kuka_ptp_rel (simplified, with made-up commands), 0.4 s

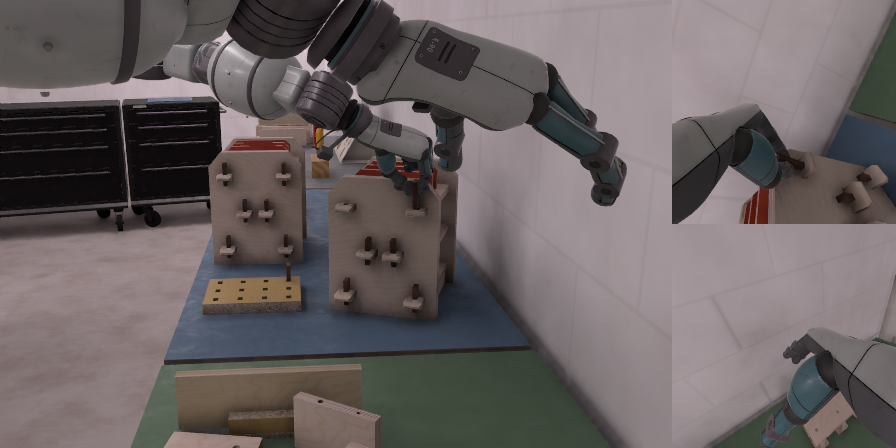R joints 117 61 -105 85 67 -40 97, 905 -433 456, 48 51 -72, 73 -69 0, 119, tips 21 -14 152, 34 129 154, 9 130 155. L joints 102 39 -101 80 34 -53 39, 947 279 282, 33 47 -82, -93 33 -18, 0, tips 22 -44 152, 25 -68 155, 9 -56 79. Torso joints 541. Base. Camera 704 -1005 565, 7 96 -26, 100 -7 -1

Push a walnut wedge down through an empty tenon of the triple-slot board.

R: PTP_REL {A1 -0.01, A2 -0.10, A3 0.00, A4 -0.13, A5 0.05, A6 0.01, A7 -0.04}
L: PTP_REL {A1 -0.39, A2 -0.06, A3 0.04, A4 -0.30, A5 -0.31, A6 0.29, A7 0.14}
L: GRIP(0.3)
L: SET_thumb({thumb_x 0.1, thumb_y -1.5, thumb_z -0.1})
